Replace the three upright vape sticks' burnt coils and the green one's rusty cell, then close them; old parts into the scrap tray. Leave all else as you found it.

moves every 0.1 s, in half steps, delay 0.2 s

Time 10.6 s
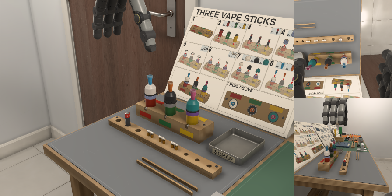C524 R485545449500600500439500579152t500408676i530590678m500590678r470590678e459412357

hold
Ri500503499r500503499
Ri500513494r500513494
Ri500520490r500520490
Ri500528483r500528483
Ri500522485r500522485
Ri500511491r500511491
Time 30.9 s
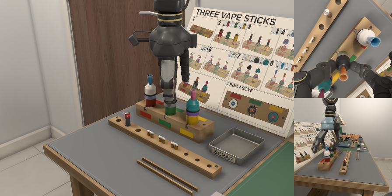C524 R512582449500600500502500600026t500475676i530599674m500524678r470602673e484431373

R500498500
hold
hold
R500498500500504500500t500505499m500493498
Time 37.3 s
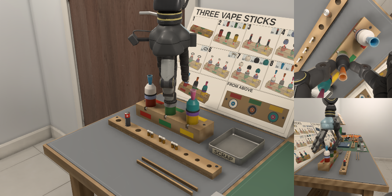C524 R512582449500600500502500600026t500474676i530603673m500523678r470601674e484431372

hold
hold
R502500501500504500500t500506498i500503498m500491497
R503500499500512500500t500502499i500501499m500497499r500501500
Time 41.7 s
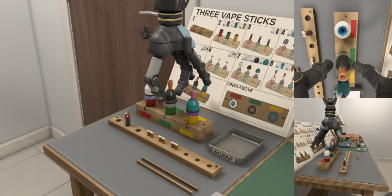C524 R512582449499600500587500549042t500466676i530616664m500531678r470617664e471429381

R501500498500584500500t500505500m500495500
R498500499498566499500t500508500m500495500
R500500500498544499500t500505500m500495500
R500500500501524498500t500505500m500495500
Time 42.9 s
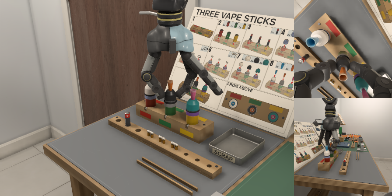C524 R512582449500600500597500522026t500474675i530613667m500524677r470616664e470429382

R500498500500400500500i500492505m500488496r500493505
R500498500500400500500i500492505
R500498500500400500500i500493504r500496502
R502498501500402500500i500496502r500501499e548510469
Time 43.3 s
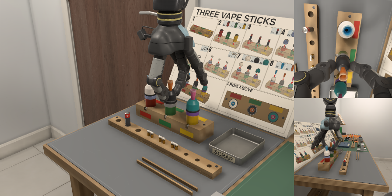C524 R512582449500600500554500584026t500474675i530605672m500524678r470608670e478430376

R502498501500420500500r500501499
R503498499500442500500i500498501r500497501
R500498500500468500500
Ri500498501r500495502
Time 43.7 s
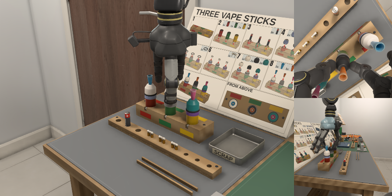C524 R512582449500600500491500600026t500474676i530599675m500523678r470606671e486431371

Rr500495503
Rr500494503
Rt500506498m500491497r500496502
R500498500500504500500t500502499m500497499r500501499
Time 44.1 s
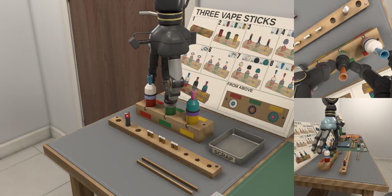C524 R512582449500600500482500598026t500474676i530598675m500523678r470599674e486431371

R500500500500510500500t500499500m500501500r500504498
R500500500500528500500
R500498500499550502500t500499500m500501500
R498498499499572502500t500499500
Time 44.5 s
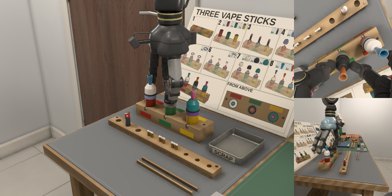C524 R512582449500600500488500599029t500473676i530598675m500525678r470599674e485431372

R498500499500588500500t500497500m500503500
R498500499500596500500t500494500i500509495m500505500r500508495
R498500499500598500500i500516490m500505500r500516490
R500498500500598500500i500520487m500504500r500516490
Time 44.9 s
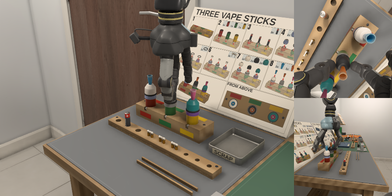C524 R512582449500600500545500590033t500471676i530598675m500527678r470600674e478430376

R498498499500596500500i500516489r500515490
R500498500500596500500i500512491r500510492
R501500498500594500500t500502500i500507494m500498500r500507494
R500500500500582500500t500505500m500495500
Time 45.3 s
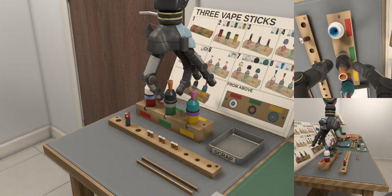C524 R512581449499600500594500535042t500466676i530620662m500531678r470620661e470429382

R500500500498566499500t500509500m500491500
R500500500498544499500t500505500m500495500
R500500500500524500500t500505500m500495500
R500500500500502500500t500501499m500498499
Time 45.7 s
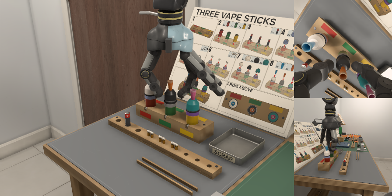C524 R512581449500600500598500478031t500472676i530622659m500526678r470625657e464429386

R500500500501484498500t500504499i500500499m500492498r500498502
R500500500501458498500t500507498i500496504m500488496r500493506
R501498498500436500500t500508498i500492506m500487496r500490508
R501500498499418502500t500508498i500492506m500487496r500491507
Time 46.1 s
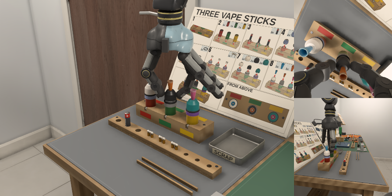C524 R512581449500600500598500481028t500473676i530620661m500524678r470624658e465429385

R500500500500406500500t500509498i500492506r500492506
R500498500500402500500i500492505m500487496r500492505
R500498500500404500500i500493504r500492505
R501500498500404500500i500495503r500492505
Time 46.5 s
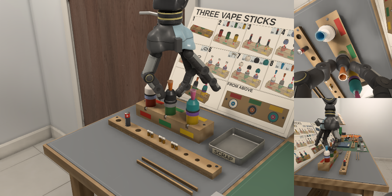C524 R512581449500600500590500544026t500474676i530611668m500523678r470613667e472429380

R501500498500402500500t500508497i500494504r500492505
R500500500500402500500i500493504r500492505
R502498501500406500500i500496502e546508470
R500498500500422500500
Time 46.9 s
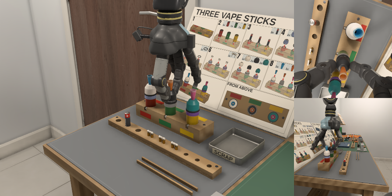C524 R512581449500600500536500593026t500475676i530603673m500524678r470603673e480430375

R501500498500442500500i500499500r500499500
R500500500500468500500
R500496500i500497501
Ri500497501r500498501
